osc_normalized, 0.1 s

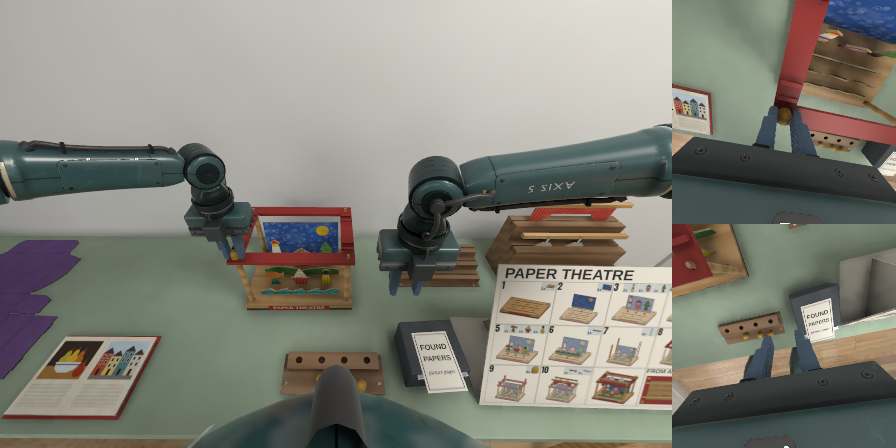R 380 -121 243, 0 0 -100, 0 -100 0, 30. L 490 222 211, 0 0 -100, 1 -100 0, 19. Base. Head 0 41. Camera 113 0 626, 75 0 -66, 0 -100 0

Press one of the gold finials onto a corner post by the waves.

[0.000, 0.000, 0.000, 0.000, 0.000, 0.000, 0.45, 0.000, 0.000, 0.000, 0.000, 0.000, 0.000, 1.00, 0.000, 0.000, 0.000, 0.000, 0.000]
